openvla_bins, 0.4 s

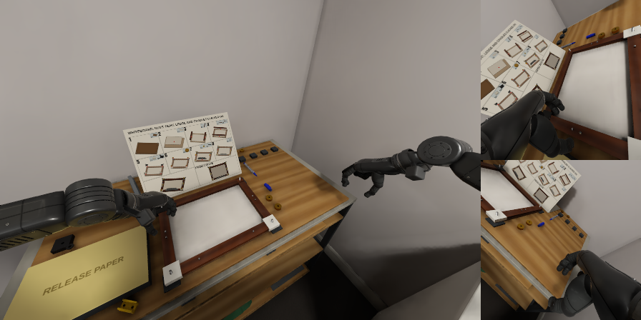R 398 96 548, -1 81 59, -61 -47 64, 51, tips 15 14 124, 24 80 125, 7 80 126, -10 40 66, -22 39 59. L -239 189 493, -1 83 56, -32 53 -79, 55, tips 15 -12 124, 24 -82 125, 7 -82 125, -10 -41 66, -22 -39 59. Base. Head 0 30. Camera 533, 0 -81 -58

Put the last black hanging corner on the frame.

128 128 128 128 128 128 135 128 128 128 128 128 128 128 128 128 128 128 128 128 128 128 53 133 122 127 165 154 146 128 128 128 128 128 128 128 128 128 128 128 128 128 128 128 128 128 128 128 128
